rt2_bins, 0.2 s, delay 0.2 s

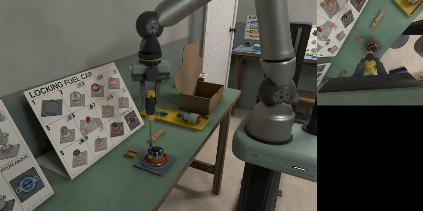R 302 -335 1028, -1 -1 -100, -67 74 0, 31. Base. Camera 915 37 1327, -80 -44 -40, -49 87 1

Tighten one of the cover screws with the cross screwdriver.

0 128 128 126 128 128 88 255 128 128 128
